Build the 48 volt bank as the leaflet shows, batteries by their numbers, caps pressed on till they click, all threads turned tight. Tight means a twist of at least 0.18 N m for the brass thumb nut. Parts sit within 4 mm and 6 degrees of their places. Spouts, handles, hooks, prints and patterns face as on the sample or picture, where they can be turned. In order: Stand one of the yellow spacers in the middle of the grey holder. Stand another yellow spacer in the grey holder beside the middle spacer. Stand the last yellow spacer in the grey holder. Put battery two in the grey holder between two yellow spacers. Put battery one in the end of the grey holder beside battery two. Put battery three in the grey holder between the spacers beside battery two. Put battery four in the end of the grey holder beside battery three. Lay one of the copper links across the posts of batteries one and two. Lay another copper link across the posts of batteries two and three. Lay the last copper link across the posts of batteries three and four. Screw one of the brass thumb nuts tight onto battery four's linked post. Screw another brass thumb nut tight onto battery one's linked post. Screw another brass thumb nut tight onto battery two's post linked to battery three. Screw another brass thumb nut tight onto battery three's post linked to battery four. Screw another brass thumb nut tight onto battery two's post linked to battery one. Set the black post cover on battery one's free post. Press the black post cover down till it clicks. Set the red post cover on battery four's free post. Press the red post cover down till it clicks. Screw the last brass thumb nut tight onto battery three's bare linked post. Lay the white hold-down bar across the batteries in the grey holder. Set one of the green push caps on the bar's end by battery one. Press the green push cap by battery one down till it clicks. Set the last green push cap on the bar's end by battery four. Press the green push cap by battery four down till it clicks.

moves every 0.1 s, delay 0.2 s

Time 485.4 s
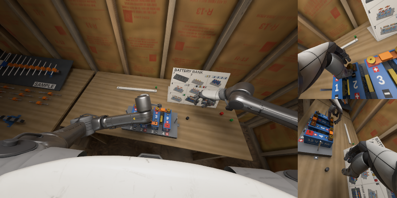C555 R581638335500600501422499563029t515528634i526573635m507573635r489544571e648567249 L492653341501600500516500401027t515471634i525428636m506427635r489456571e414625291 E505555

Lt501496500i500505500m500505500
Li500502499m500501499
L499500499t502476491i498512495m500510495r500500498
Lt505457479i496522491m499519490r500500497
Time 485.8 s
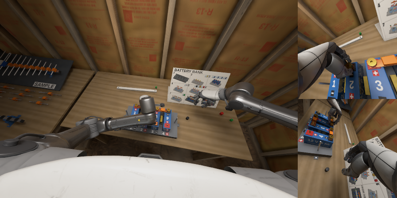C555 R581638335500600501422499563029t515528634i526573635m507573635r489544571e648567249 L492655341500600500522500403020t515469634i526433636m506432635r489456571e416626290 E505555

L499499499500515500500t508449469i496526488m499524487r500500497
L499499500500537500500t507451471i496526488r500500497e456476514
L498499500500551499500t507451470i497529486m500524487r500500497
L497499500500555499500t507452471i499529487m502522488r500500497e443454522
